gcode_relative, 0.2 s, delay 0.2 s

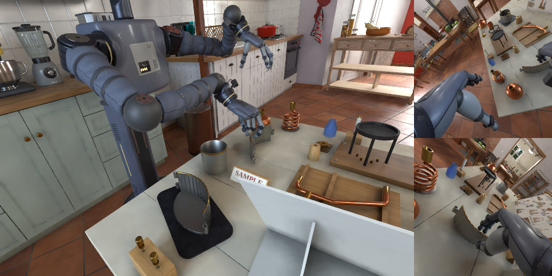R 545 23 827, 16 -1 -99, 98 -8 16, 21, tips 15 29 124, 23 65 126, 7 65 125, -10 40 66, -21 39 60. L 473 265 1019, 0 0 -100, -100 0 0, 96, tips 15 12 123, 21 -106 124, 4 -106 125, -12 -107 122, -28 -104 102. Camera 757 -617 1181, -47 74 -48, 87 49 -9

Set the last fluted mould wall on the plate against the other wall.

T1 G91 G1 X0.0 Y0.0 Z0.0 A0.0 B0.0 C0.0 S21.1
